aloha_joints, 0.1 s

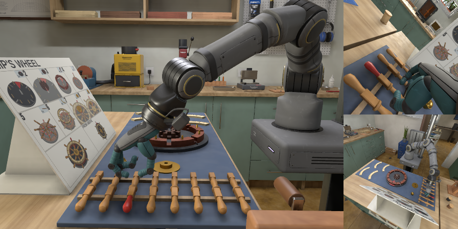R joints -65 54 -38 75 13 33 37, 528 340 38, -7 0 -100, 100 1 -7, 8, tips 15 25 91, 15 54 91, 5 37 62. Torso joints 578. Base. Camera 450 808 268, 1 -98 -21, -100 -2 1
[-1.129, 0.945, -0.666, 1.302, 0.223, 0.582, 0.648, 0.10, 0.015, 0.025, 0.091, 0.015, 0.054, 0.091, 0.005, 0.037, 0.062, 0.578, 0.000, 0.000, 0.000]

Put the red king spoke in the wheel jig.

[-1.125, 0.965, -0.659, 1.305, 0.227, 0.561, 0.652, 0.10, 0.015, 0.024, 0.091, 0.015, 0.054, 0.091, 0.005, 0.037, 0.062, 0.578, 0.000, 0.000, 0.000]
